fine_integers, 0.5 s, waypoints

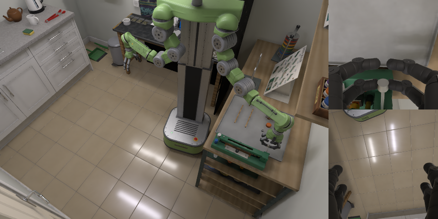R 22 -513 144, 0 0 -100, 95 -31 0, 126, tips 18 -74 147, 18 74 147, -18 74 147, -18 -74 147. L 418 626 82, 3 -1 -100, 17 98 0, 8, tips 18 12 130, 18 -12 130, -18 -14 131, -18 14 131. Base. Camera 1269 261 1341, -57 -23 -79, -33 94 -4
2177,-51316,14354,25396,18484,22,12610,1842,-7385,14667,1842,7366,14673,-1842,7366,14673,-1842,-7368,14672,41802,62556,8175,2724,30962,-70,783,1814,1178,13031,1842,-1204,13032,-1842,-1378,13089,-1842,1399,13101,0,0,0

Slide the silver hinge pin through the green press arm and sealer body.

2211,-51351,14332,25385,18525,83,12610,1842,-7381,14669,1842,7362,14675,-1842,7362,14675,-1842,-7362,14675,42348,62497,8085,2735,30958,-73,771,1816,1171,13030,1842,-1191,13056,-1842,322,12189,-1842,-304,12199,3,-82,-1
